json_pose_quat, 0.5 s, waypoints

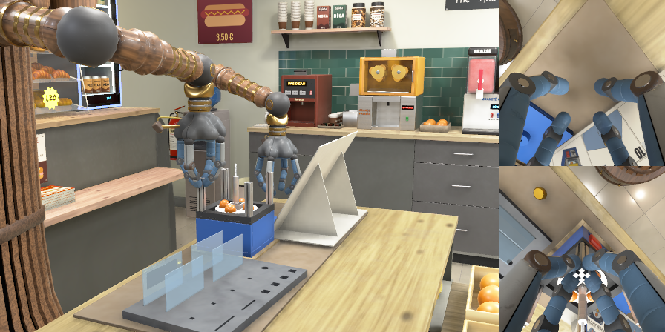R 562 -99 201, 0 0 -100, 28 96 0, 11, tips 0 -16 179, 15 -1 178, 0 15 178, -15 -1 177. L 720 331 87, 0 0 -100, 27 96 0, 54, tips 0 36 179, 37 0 179, 0 -37 179, -36 0 179. Base. Camera 890 -1460 493, -14 97 -18, 99 14 -1
{"right": {"position": [0.562, -0.099, 0.201], "rotation": [0.002, -0.140, -0.990, 0.002], "gripper": 0.011, "thumb": [0.000, -0.016, 0.179], "index": [0.015, -0.001, 0.178], "middle": [0.000, 0.015, 0.178], "ring": [-0.015, -0.001, 0.177]}, "left": {"position": [0.720, 0.331, 0.087], "rotation": [0.001, -0.136, -0.991, 0.002], "gripper": 0.054, "thumb": [0.000, 0.036, 0.179], "index": [0.037, 0.000, 0.179], "middle": [0.000, -0.037, 0.179], "ring": [-0.036, 0.000, 0.179]}, "base": [0.000, 0.000, 0.000]}

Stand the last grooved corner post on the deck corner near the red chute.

{"right": {"position": [0.561, -0.101, 0.202], "gripper": 0.000, "thumb": [0.000, -0.002, 0.171], "index": [-0.003, -0.002, 0.166], "middle": [-0.001, -0.003, 0.167], "ring": [0.005, -0.001, 0.165]}, "left": {"position": [0.721, 0.331, 0.087], "thumb": [0.000, 0.037, 0.179], "index": [0.037, 0.000, 0.178], "middle": [0.000, -0.036, 0.178], "ring": [-0.036, 0.000, 0.178]}}
